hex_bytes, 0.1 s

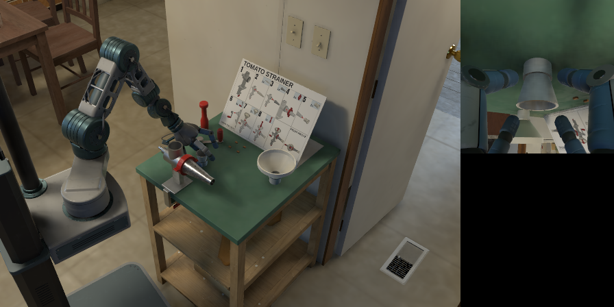R -90 1202 1371, 63 77 -11, 65 -45 62, 78, tips 0 -47 158, 49 0 158, 0 50 158, -50 0 158. Base. Camera 2031, 0 66 75, 100 0 0

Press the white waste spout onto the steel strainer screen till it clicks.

8008008008008008009998008008007E0800803800800800800800800800800800
